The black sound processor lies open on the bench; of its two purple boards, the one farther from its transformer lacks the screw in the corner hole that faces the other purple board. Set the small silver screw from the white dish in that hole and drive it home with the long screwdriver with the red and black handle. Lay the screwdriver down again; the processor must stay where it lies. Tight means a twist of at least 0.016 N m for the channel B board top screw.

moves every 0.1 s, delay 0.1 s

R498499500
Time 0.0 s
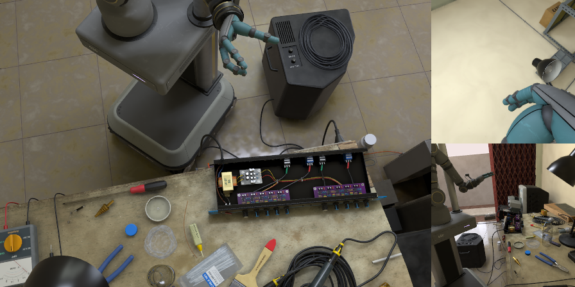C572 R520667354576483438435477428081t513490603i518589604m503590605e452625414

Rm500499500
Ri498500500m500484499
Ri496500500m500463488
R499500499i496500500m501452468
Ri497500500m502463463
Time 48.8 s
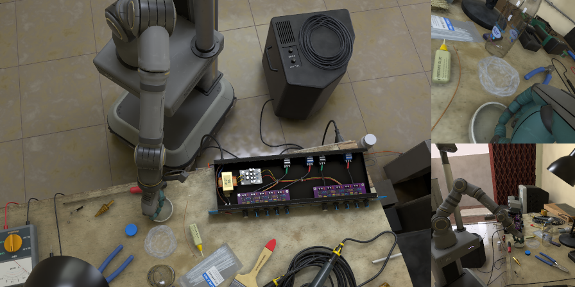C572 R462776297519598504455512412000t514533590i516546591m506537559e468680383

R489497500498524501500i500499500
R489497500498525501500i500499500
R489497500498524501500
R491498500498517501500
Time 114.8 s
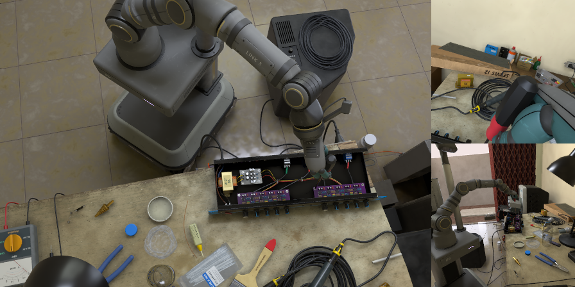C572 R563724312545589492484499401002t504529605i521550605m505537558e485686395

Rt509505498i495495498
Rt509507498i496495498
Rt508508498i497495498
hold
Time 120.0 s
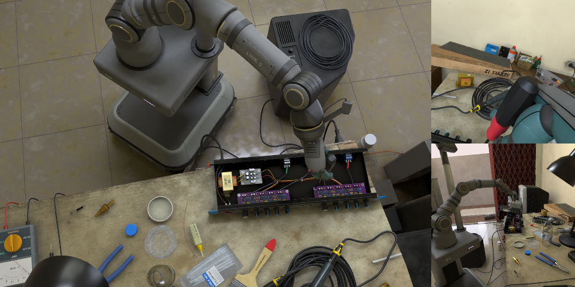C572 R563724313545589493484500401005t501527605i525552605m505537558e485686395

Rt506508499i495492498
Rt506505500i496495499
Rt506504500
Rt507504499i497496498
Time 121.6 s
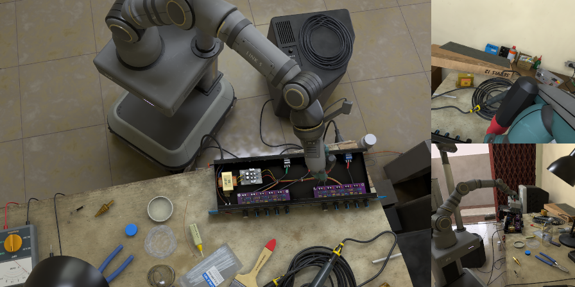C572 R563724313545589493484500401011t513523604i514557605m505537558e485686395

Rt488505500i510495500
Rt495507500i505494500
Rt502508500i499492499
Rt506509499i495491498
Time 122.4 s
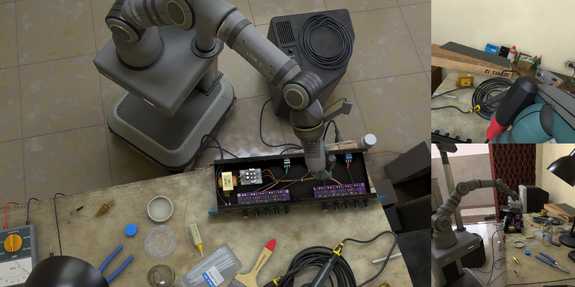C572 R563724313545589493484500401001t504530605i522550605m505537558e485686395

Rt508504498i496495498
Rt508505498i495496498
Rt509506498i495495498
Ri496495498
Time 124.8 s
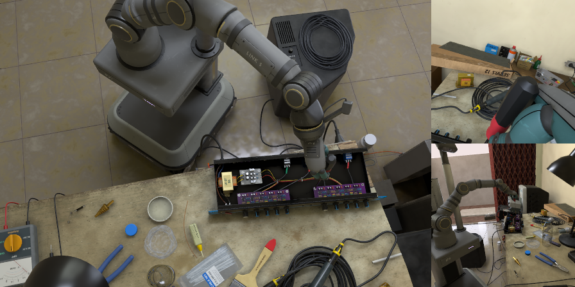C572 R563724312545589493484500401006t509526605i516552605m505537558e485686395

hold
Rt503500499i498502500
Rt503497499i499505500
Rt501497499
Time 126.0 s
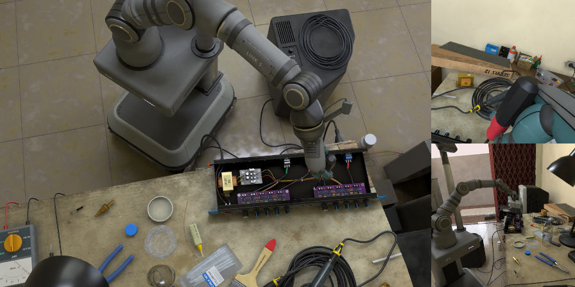C572 R563724313545589493484500401000t503530604i524549604m505537558e485686395

hold
Rt507504499i497496498
Rt507505499i496496498
Rt508505498i495496498
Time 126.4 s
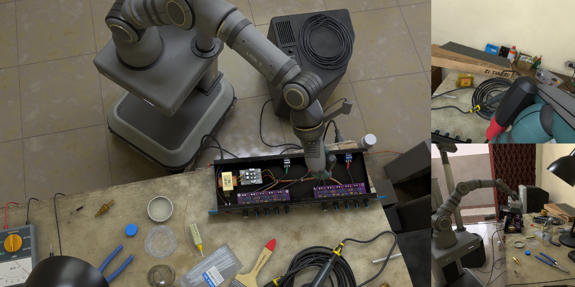C572 R563724313545589493484500401002t504529605i522550605m505537558e485686395

Rt508505498i495495498
Rt508506498i495495498
Rt508507498
hold
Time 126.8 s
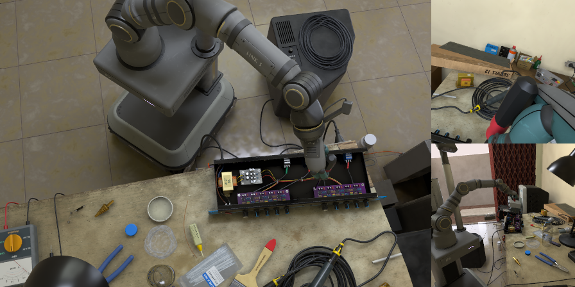C572 R563724312545589493484500401006t510526605i515552605m505537558e485686395

Rt504501499i498501500
Rt503498499i499504500
Rt502497499i499505500
Rt498498500i502504500
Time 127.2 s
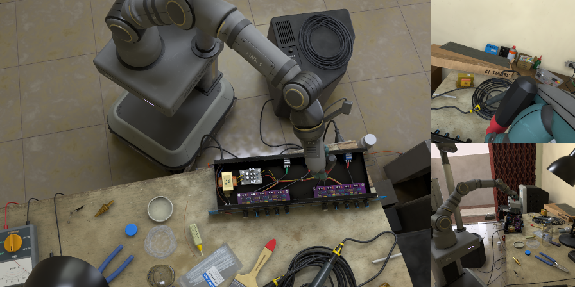C572 R563724313545589493484500401009t514524604i513554605m505537558e485686395

Rt492500500i507501500
Rt488503500i511497500
Rt488505500i511495500
Rt494506500i506494500
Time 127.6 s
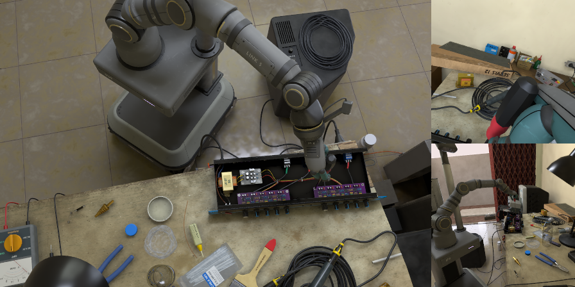C572 R563724313545589493484500401009t506524604i521555605m505537558e485686395

Rt501508500i500493499
Rt506509499i496492498
Rt507506500i495493499
Ri496495499
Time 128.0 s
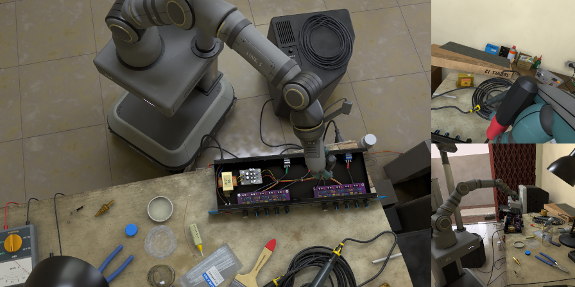C572 R563724313545589493484500401000t503531604i523549605m505537558e485686395

Rt506504499
Rt506505499i496495498
Rt508505498i496496498
Rt508505498i495496498
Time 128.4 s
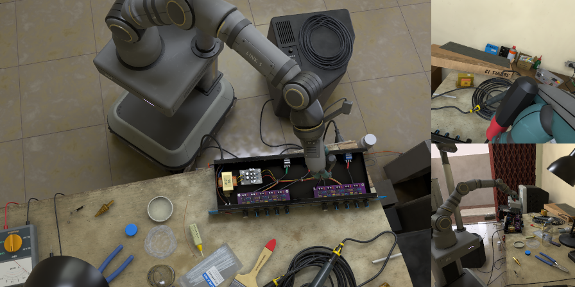C572 R563724313545589493484500401003t505529605i520550605m505537558e485686395

Rt509506498i495495498
Rt508507498i495495498
Rt507508498
Rt504502499i498501500
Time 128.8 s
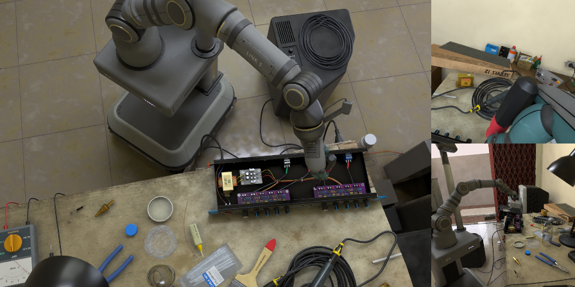C572 R563724312545589493484500401006t510526605i515552605m505537558e485686395

Rt503499499i499503500
Rt503497499i500505500
Rt500497500
Rt495498500i505502500
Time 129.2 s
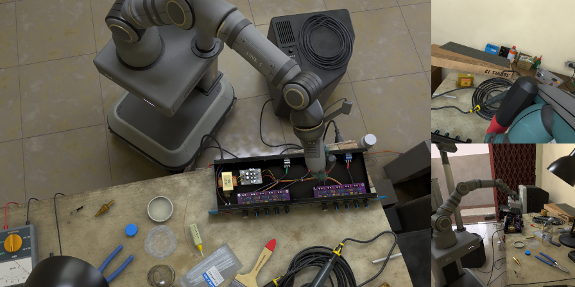C572 R563724313545589493484500401010t515524604i513556605m505537558e485686395

Rt489502500i509498500
Rt487505500i511495500
Rt491506500i508494500
Rt498507499i503493499
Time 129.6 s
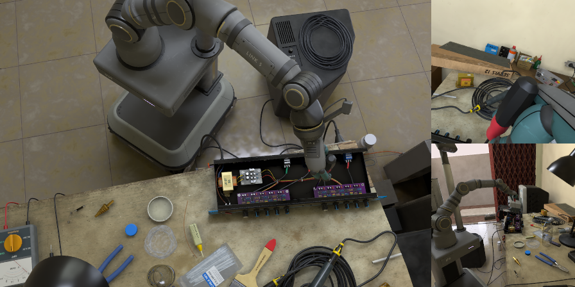C572 R563724313545589493484500401008t503525605i523554605m505537558e485686395

Rt504508499i498492498
Rt506508499i495492498
Rt507505500i496495499
Ri496496499
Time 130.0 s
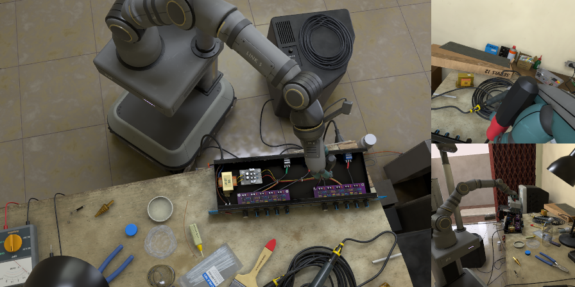C572 R563724313545589493484500401000t503531604i523549605m505537558e485686395

Rt507504499
Rt507504499i496496498
Rt508505498i495496498
Rt509506498i495495498
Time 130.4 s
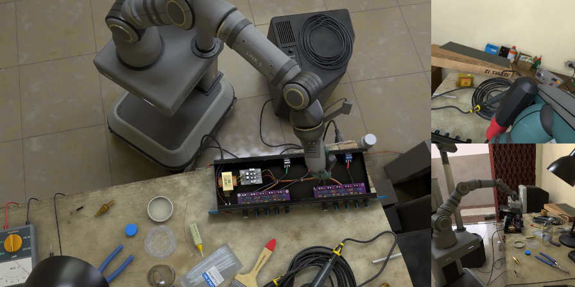C572 R563724313545589493484500401003t505528605i520550605m505537558e485686395

Ri495495498
Rt508508498
hold
Rt504507498i500496499
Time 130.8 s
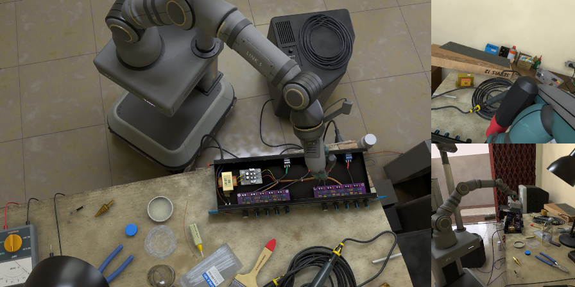C572 R563724312545589493484500401006t512526605i514552605m505537558e485686395

Rt503502499i500501500
Rt502497499i499505500
hold
hold
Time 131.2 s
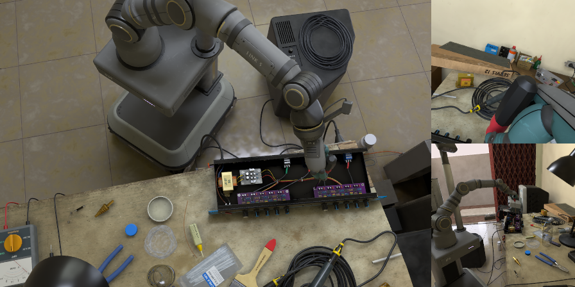C572 R563724313545589493484500401009t514525604i513555605m505537558e485686395

Rt500498500
Rt499499500
Rt500501500
Rt499500500m500500501
Rt498499500m500499503
hold
Rt499503500i500498500m500500503
Ri500497500m500500502
Rt500504500
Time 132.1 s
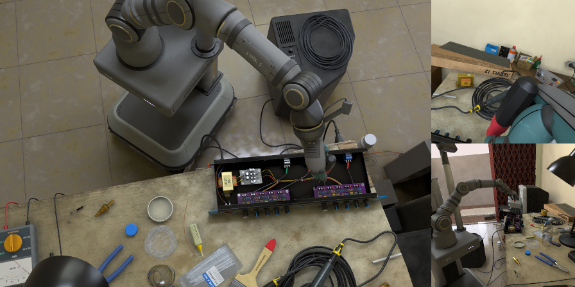C572 R563724313545589493484500401012t513523604i512557605m505536561e485686395

Rt500503500i500497500
Rt500503500i501496500
Rt500499500i500500501
Rt500503499i501497499m500500499
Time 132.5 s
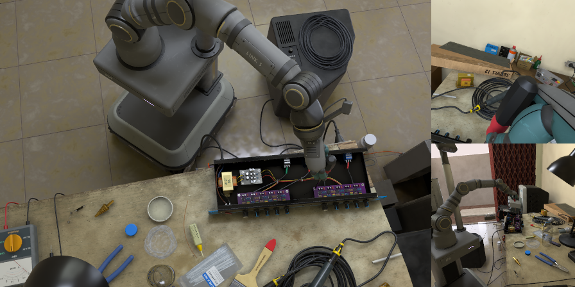C572 R563724313545589493484500401007t513526604i513554605m505536562e485686395

Rt500504499i500496499m500500497
Rt500506499i500494499
Ri500495499m500500497
Rm500500497
Rt501506499
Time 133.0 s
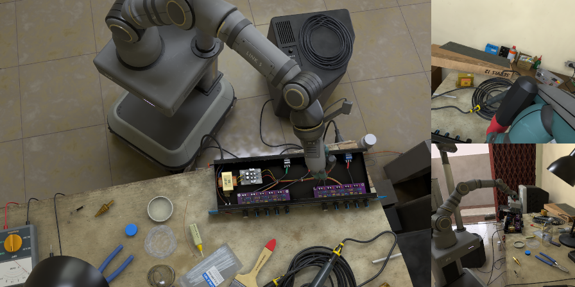C572 R563724313545589493484500401006t513527604i513553605m505536559e485686395

Rm500500498
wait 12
R499499499
hold
hold
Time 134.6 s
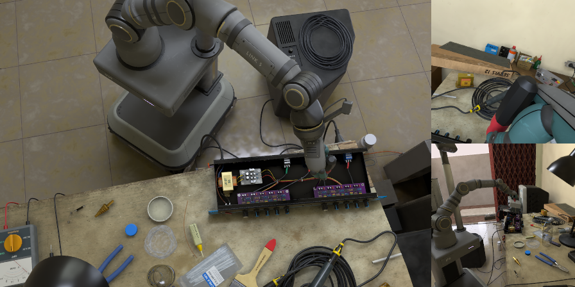C572 R563724312545589493484500401005t513527605i513554605m505536557e485686395

hold
Rt500504499i500496499m500500501
Rt500497500i500503500m500500502
Rt500495500i501505500m500500503
Rt496496500i504504500
Rt491500500i508500500m500500502
Rt488504500i511496500m500500502
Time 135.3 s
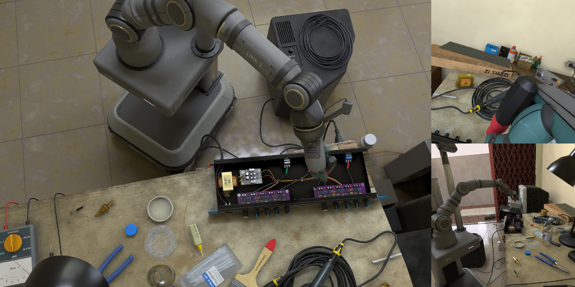C572 R563724312545589493484500401011t512523605i514558605m506536559e485686395

Rt490506500i510494500
Rt496507500i505494500
Rt502508500i499493499m500500501
Rt506509499i495492498
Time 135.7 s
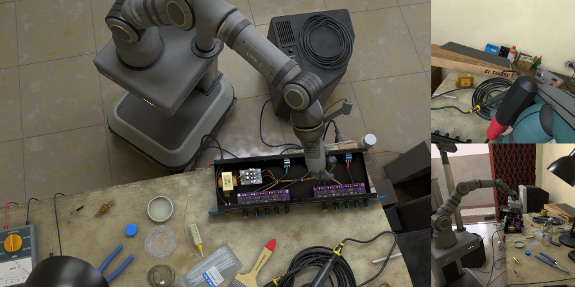C572 R563724312545589493484500401004t500528605i526553606m505536561e485686395

Rt507505500
Ri496496499m500501501
Rt506503499
Rt507503499i496496499
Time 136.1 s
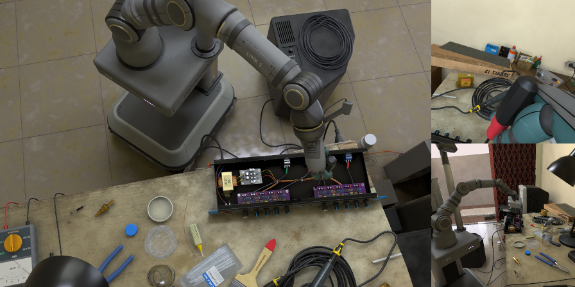C572 R563724312545589493484500401000t503531605i522550605m505536562e485686395

Rt507504498i495496498
Rt508504498i494496498
Rt509505498i495496498
Ri496495498
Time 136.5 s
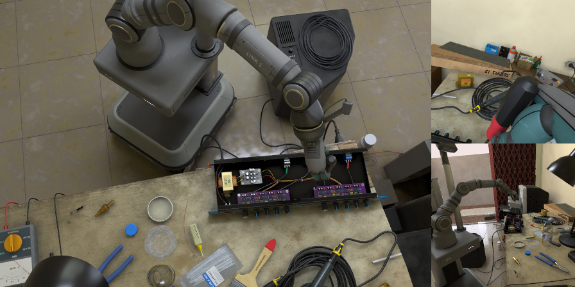C572 R563724312545589493484500401004t506528605i517552605m505537563e485686395

Rt507507498i498495499
Rt504501500i498501501
Rt503498500i499504501
Rt502496500i499505500
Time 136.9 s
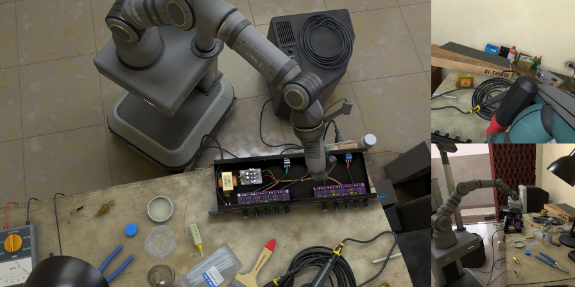C572 R563724312545589493484500401006t512526605i513553606m506537563e485686395

Rt498496499i501504499
Rt493499499i506502499
Rt488503500i511498500
Rt488506500i512495500
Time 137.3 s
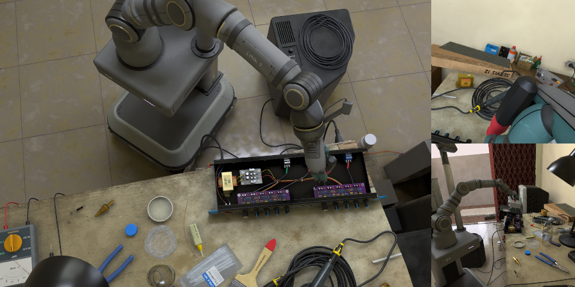C572 R563724312545589493484500401012t511523604i514558605m506537563e485686395

Rt492507500i507494500
Rt499508500i501493499
Rt505508500i497492499
Rt507508499i496492498
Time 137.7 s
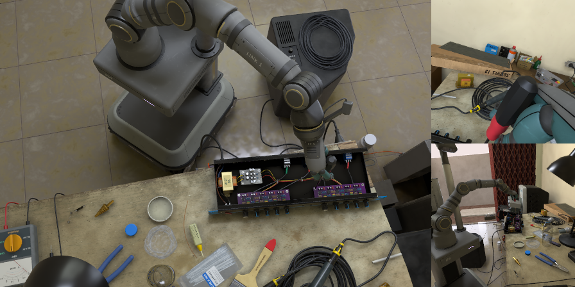C572 R563724312545589493484500401003t500529605i525552605m506537563e485686395

Rt506504500i496495499
Rt506503500
Rt507503499i496496498
Rt508503498i496496498
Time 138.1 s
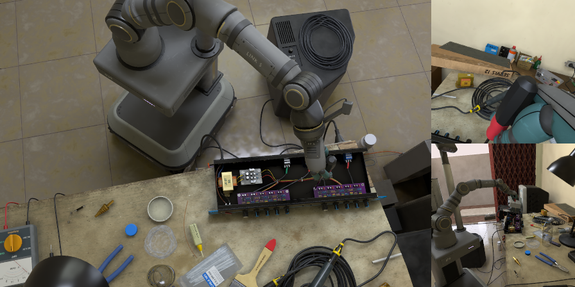C572 R563724312545589493484500401000t503531605i522550606m506537563e485686395

Rt508504498i495496498
Rt509505498i495496498
Rt508506498i495496498
Rt508507498i497495499
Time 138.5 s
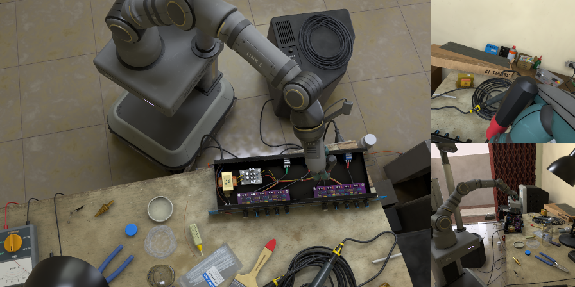C572 R563724312545589493484500401005t507527605i517552605m506537563e485686395

hold
Rt504499500i499503501
Rt502496500i499505500
Rt500496500i499505500
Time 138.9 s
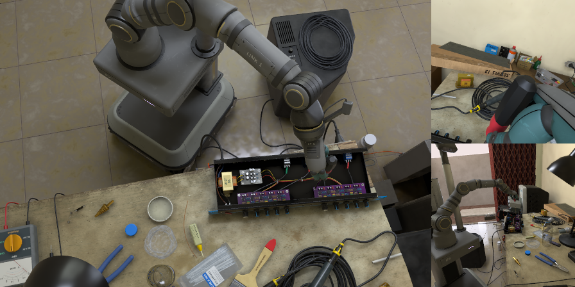C572 R563724312545589493484500401007t513526605i513553606m506537563e485686395

Rt495498500i504503500
Rt489501500i509499500
Rt487505500i512496500
Rt490507500i509494500
